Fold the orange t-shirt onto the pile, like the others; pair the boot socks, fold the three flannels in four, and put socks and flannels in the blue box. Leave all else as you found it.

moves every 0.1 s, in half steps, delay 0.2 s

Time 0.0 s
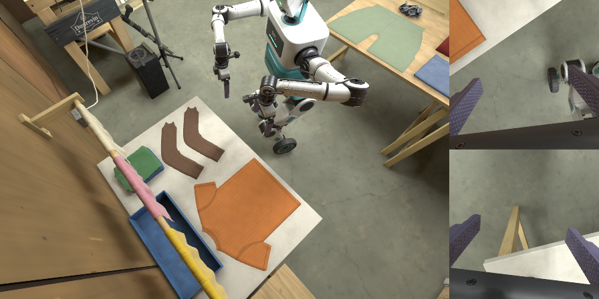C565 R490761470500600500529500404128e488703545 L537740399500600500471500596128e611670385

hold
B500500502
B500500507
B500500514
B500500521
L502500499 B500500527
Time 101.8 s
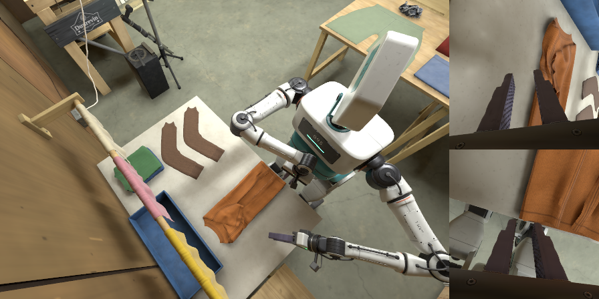C565 R569775336493600506421491561025e511700373 L544773271426564519438423515030e666712245

R497500502500498500500 L501500504497504500500
R491500504500494500500 L504498512493510500500
R482500509499486498500 L507496522487520500500
R477498512497482500500 L510494530483526498500
R475498514497480500500 L511494534480530497500
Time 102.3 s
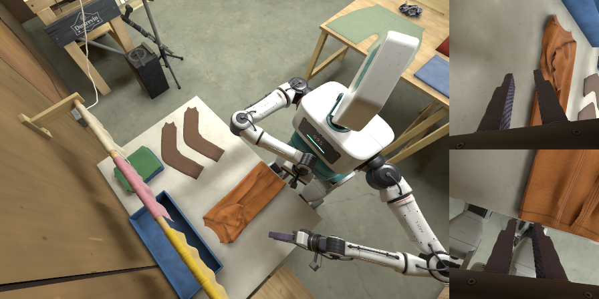C565 R569775337493600506421491560025e510700374 L544773272426565519438424518030e666712245

R475498514497480500500 L511496534479530498500
R475500514499480498500 L509496536479530498500
R475500514499480498503 L511496534480532497500
R476500515499480498500 L511496534480532497500
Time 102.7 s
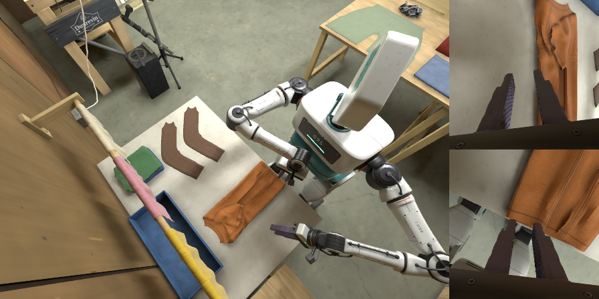C565 R563775340493600503412493547025e506700381 L547772280432569525444429543030e664711244

R478500514497480500500 L511498534479530498500
R480500513497480500500 L509498533480530500500
R480498513499480498500 L509496533482530499500
R480498513499480498500 L511498534480530497500
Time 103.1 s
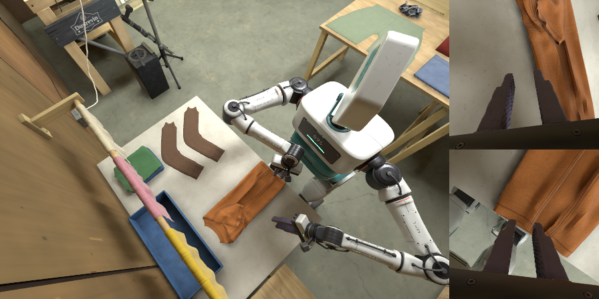C565 R558775343494600500406494533028e502700388 L549771287440574529456439565030e660711243

R482500513497480500500 L511498534479530498500
R484500512497480500500 L509498533479530498500
R482500513499480498500 L509500533480530497503
R482500513499480498500 L509500533480530497500e458490494
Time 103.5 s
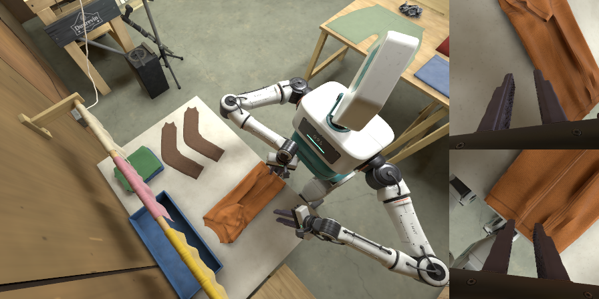C565 R554774345495600498402496520028e500701396 L551770294446579530470449581030e654711242

R484500512499480498503 L509498533480530497500
R486500511497480500500 L509498533479530498500
R487500510497480500500 L509500533479532498500
R488500511499480498500 L509500533480532497500
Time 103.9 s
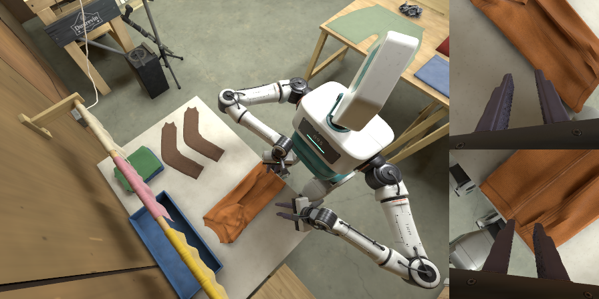C565 R550774348497600495400497503028e498701403 L553770302455585528492465593033e645710240

R488500511499480498500 L509500533482530499500
R488500511497480500500 L509500533482530499500
R488500511497480500500 L509500533479530498500
R490500510499480498500 L509500533480528497500
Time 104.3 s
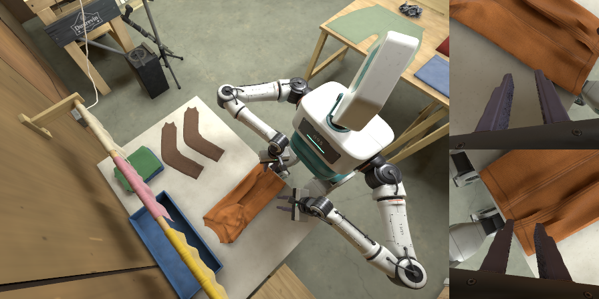C565 R547774351498600493401498488031e497702410 L555770309463589525514479597033e635709240

R493500510499480498500 L509500533483528498500
R493502510497480500500 L511502534486526498500
R493502510497480502500 L512504536487522500500e448486514
R491504512498482504500 L511506539489520498500e444484519
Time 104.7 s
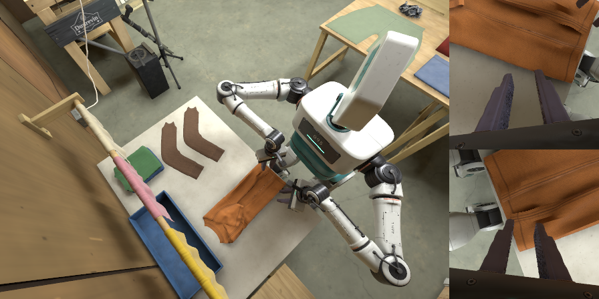C565 R545774353500600492403498474031e496703416 L557770315468593519533492594033e622706242

R494504512498482504500 L511508539489520498500
R496504511498480504500e501496514 L511510539489520498500
R496504511498480504500 L511510539490520500500
R498508511497480502500 L513514538490520497500
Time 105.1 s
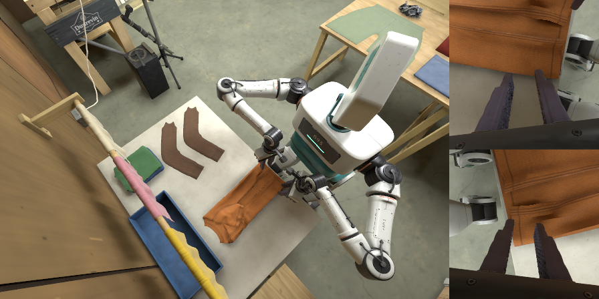C565 R543775356500599490409495459031e496704421 L560771324473595515550501586033e609704246

R498510511498480501500 L511516534490520497500
R497508510500482503500 L507514530489520498500
R499508508498482504500 L506514525489518498500
R500510507497482502500 L504514519492518499500
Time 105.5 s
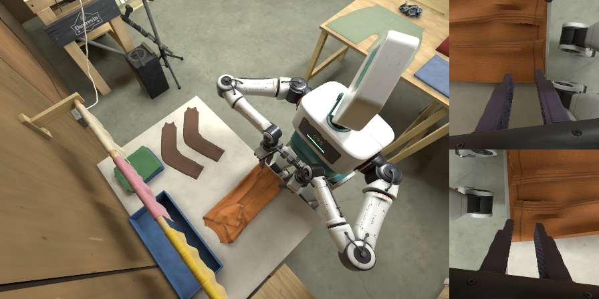C565 R543777358499599488417493445031e496703424 L562774333476596511563507577033e597703253

R499510506498484501500 L501516512492516499500
R499512506500490503500 L500518507494510499500
R501514504 L499518506
R501516504500500500500 L499518506
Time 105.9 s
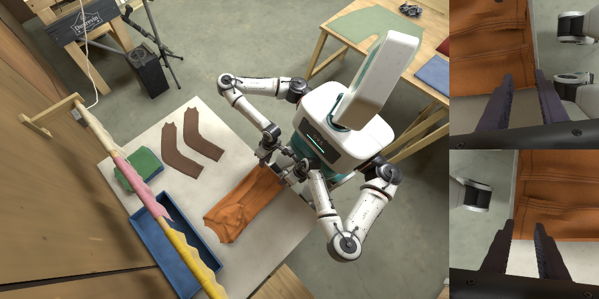C565 R542779359499599486425490435031e496705427 L563778337478597506573512567033e589703259

R501516504 L500520503
R501516504 L500518503
R501514502 L498516501
R500512500 L500512500
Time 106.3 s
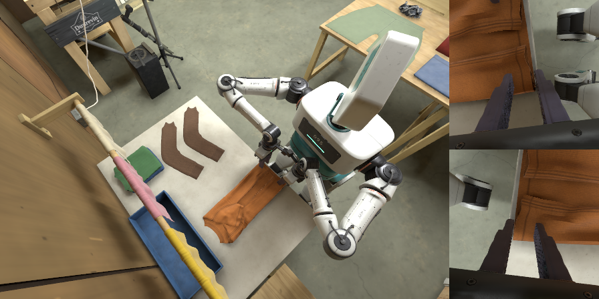C565 R542782360499599486426490434031e496707428 L563782338479597506574512566033e587706260

R500508500 L500508500
hold
hold
hold
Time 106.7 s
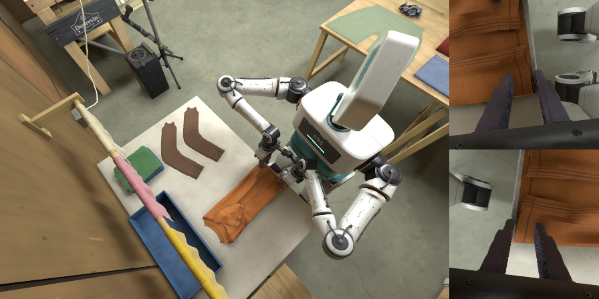C565 R543785361498599486426489434031e496708428 L563784338478597506574512566033e587707260

hold
R500504500 L500502500
R499506498
R500508497 L500502500
R500506497 L498502501
R500506500 L498504501
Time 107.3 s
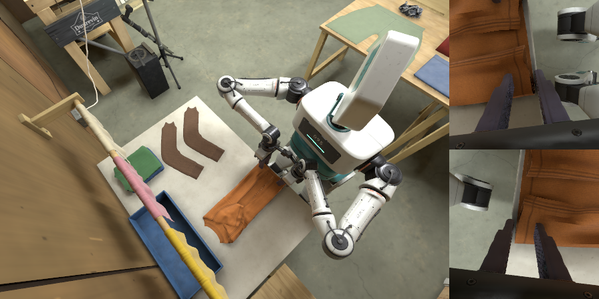C565 R543785361499599486426490434031e496709428 L563785338478597506574512566033e587708260

R500506500
R500506500 L500502500500500500497
R499506498
L500502500
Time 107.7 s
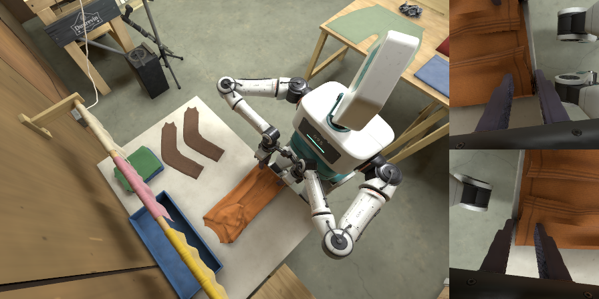C565 R543787361499599486426490434031e496710428 L563785338478597506574512566033e587708260

hold
L500502500
hold
hold
hold
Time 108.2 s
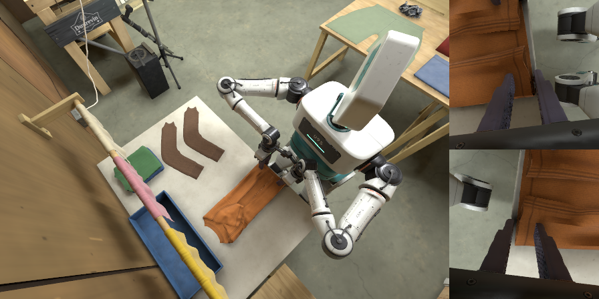C565 R543787360499599486426490434031e496710427 L563786338478597506574512566030e587708260

hold
L497502500500500500503
hold
L500500500
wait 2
R499506498500500500497 L499500498500500500495
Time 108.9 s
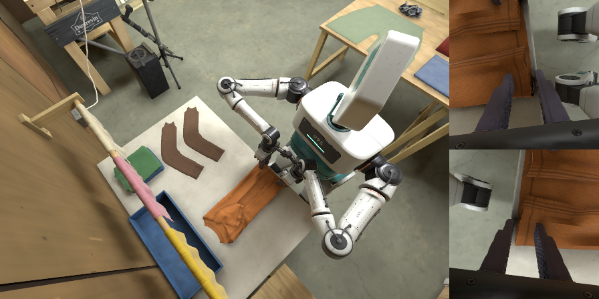C565 R543787360499599486426490434031e496710427 L563786338478597506574512566033e587709261

L497502500
R498504497497500500492 L496504498500500500490
R495504494 L496502498
R494504495500500500495 L498500497500500500494
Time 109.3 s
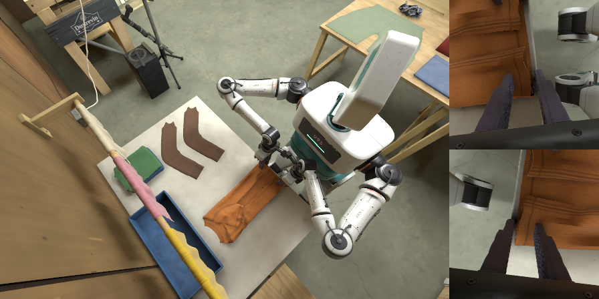C565 R543787361499599487426490433024e496710427 L563786338478597506574512566032e587708260

L496502495
R495506496500502500495 L495504496502500499496
R495506496
R496504498500500500496 L496504498500500500496
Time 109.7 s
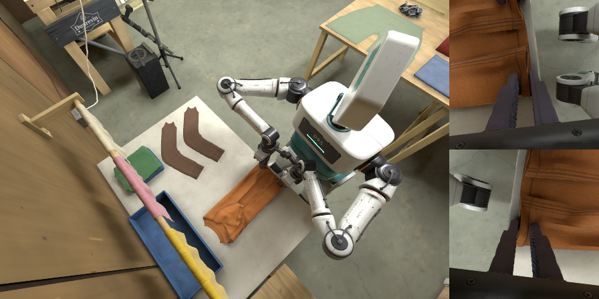C565 R542787360499599486426490433018e496710427 L562786338478597506574513566018e587708260

R495506496 L495504496
R495506496500500500497 L496504495500500500497
L496504495
R496504498 L496504495
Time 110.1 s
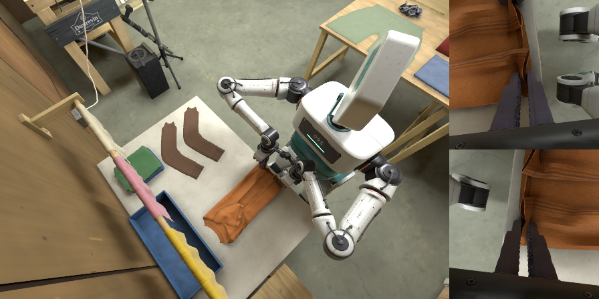C565 R541787359498599486426489434008e496710427 L561786337478597506574512566008e588708260

R493504498
R493506498 L496504495
R496506498
hold
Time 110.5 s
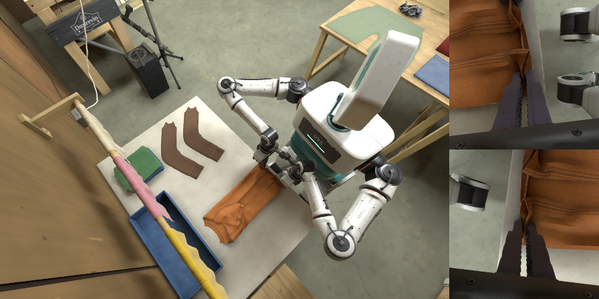C565 R541787359499599486426489434007e496710427 L561786337478597507574512566008e588708259

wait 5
R496498498 L496496495
R492488496 L492488493
R487472490 L490472490
R485458486498498501500 L485458486500498500500
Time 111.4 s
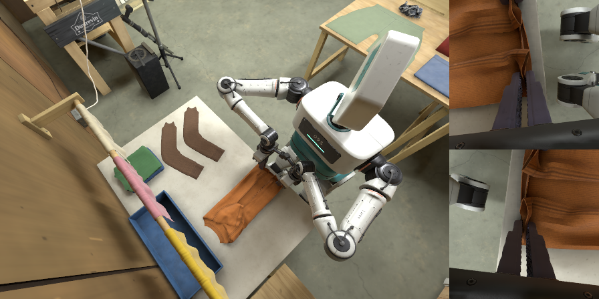C565 R541786358499599486426489434007e496709427 L560786336478597507574512566008e589708259

R484452482 L482452483
R482454483 L481452482499498498500
R480454483 L481454482500498497500
R478454481503500498500 L481454482503500498500
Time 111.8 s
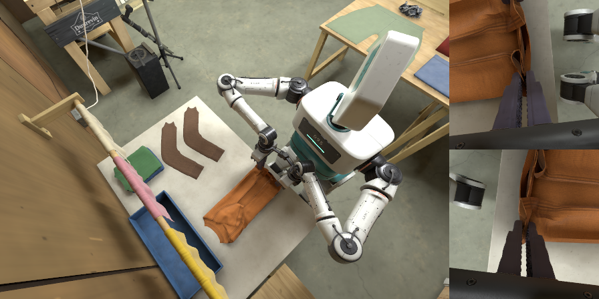C565 R537778355498599485427489433007e496705427 L557778333478597506573512567008e591703257

R479454478 L478454481503500498500
R479454478503500498500 L477454480502500496500
R477456480502500496500 L477456480502500496500
R478456477502498496500 L476458478503500498500
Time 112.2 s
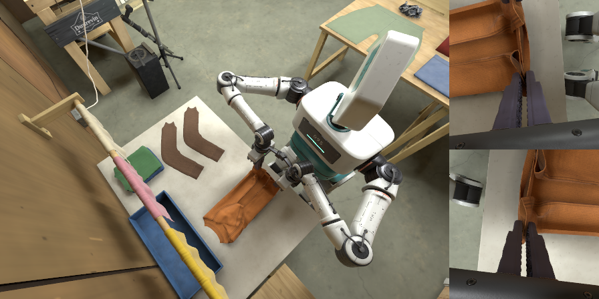C565 R533769352499599486426490433007e496700426 L554769330480598507573510567008e595698255

R475460476503498498500 L475460476503500498500
R474464475503500498500e503476480 L474464475
R472468473 L472468473500500497500
R470468473502500499500 L471470471502500496500
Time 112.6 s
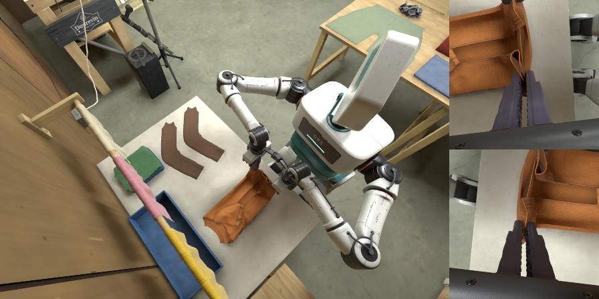C565 R528758346502599489427494432007e497696423 L548758324483598510574506567008e598694253

R469470471502500499500 L469468471
R466470468502500499500 L466468468502498499500e504488499
R465470466502500499500 L465472466e504488499
R465472466502502499500 L464474465502500499500e500490503
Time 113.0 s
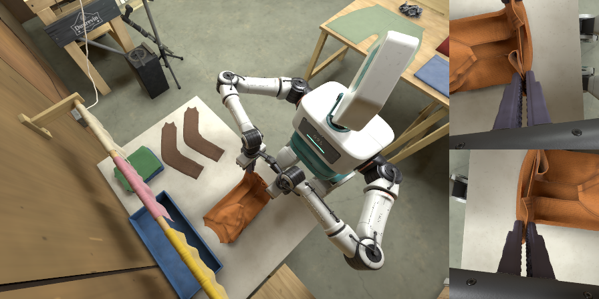C565 R521751340504599490427496432007e497692418 L541751318485598511574504567007e599693253

R464478465502502499500 L464476465
R462480466502500499500 L464478465502500499500
R462484466 L464484465
R464490465500500500500 L462490466
